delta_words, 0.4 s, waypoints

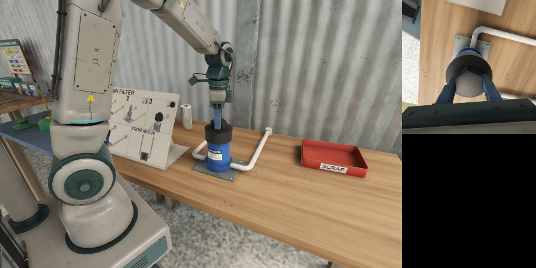R 51 270 635, -1 100 0, 18 0 98, 49. Base. Camera 457, -2 44 90, 100 4 0

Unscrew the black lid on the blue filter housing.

R up 4 near 1 tipaway 1 ccw 16 close 9 B500500500
